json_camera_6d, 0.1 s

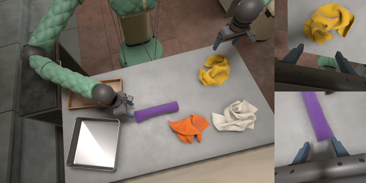R -29 97 781, 53 41 74, 7 85 -52, 60. L 443 -235 761, 11 35 93, -97 25 2, 89. Base. Camera 830, -10 -35 -93
{"right": {"position": [-0.029, 0.097, 0.781], "rotation": [0.842, -0.330, -0.426, 0.070, 0.851, -0.521], "gripper": 0.060}, "left": {"position": [0.443, -0.235, 0.761], "rotation": [0.223, 0.905, -0.361, -0.969, 0.247, 0.022], "gripper": 0.089}, "base": [0.000, 0.000, 0.000]}

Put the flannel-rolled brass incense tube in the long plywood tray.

{"right": {"position": [0.000, 0.093, 0.778], "rotation": [0.864, -0.325, -0.385, 0.108, 0.865, -0.489], "gripper": 0.060}, "left": {"position": [0.443, -0.235, 0.761], "rotation": [0.223, 0.905, -0.362, -0.969, 0.247, 0.021], "gripper": 0.089}, "base": [0.000, 0.000, 0.000]}
